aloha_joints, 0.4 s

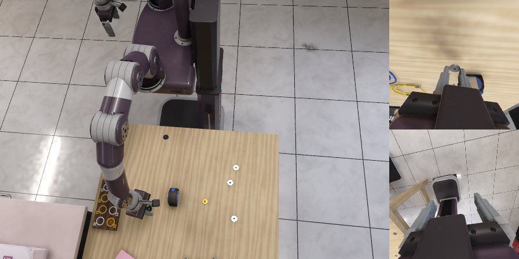R joints -6 15 30 127 0 8 6, 309 -161 167, 0 0 -100, 0 -100 0, 94. L joints 86 52 27 74 -32 29 -68, 33 638 60, -26 4 -97, -18 -98 1, 24. Torso joints 808. Base. Camera -238 761 1260, 10 -36 -93, -99 -10 -7
[1.502, 0.912, 0.473, 1.297, -0.567, 0.502, -1.179, 0.26, -0.107, 0.265, 0.516, 2.217, -0.005, 0.145, 0.111, 1.00, 0.808, 0.000, 0.000, 0.000]

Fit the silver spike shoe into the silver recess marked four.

[1.299, 0.830, 0.518, 1.366, -0.540, 0.525, -1.000, 0.23, -0.108, 0.264, 0.516, 2.217, -0.004, 0.145, 0.112, 1.00, 0.808, 0.000, 0.000, 0.000]
